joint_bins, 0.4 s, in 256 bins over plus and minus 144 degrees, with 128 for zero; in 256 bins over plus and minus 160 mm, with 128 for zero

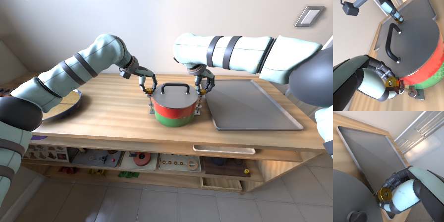R joints 123 33 -96 63 131 -129 165, 644 -114 136, 0 0 -100, 36 -93 0, 20, tips 7 23 104, 20 56 105, 5 57 105. L joints 93 53 -52 80 115 -83 19, 641 116 137, 0 0 -100, -62 78 0, 20, tips 15 -23 104, 20 -56 105, 5 -56 105. Torso joints 151. Base. Head 4 29. Camera 218 6 415, 72 6 -69, 7 -100 -2

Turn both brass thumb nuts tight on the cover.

125 133 134 137 117 134 116 76 115 110 134 130 139 131 129 137 132 130 130 124 133 119 130 146 76 136 145 134 129 120 130 128 118 131 128 128 128 128 128 128
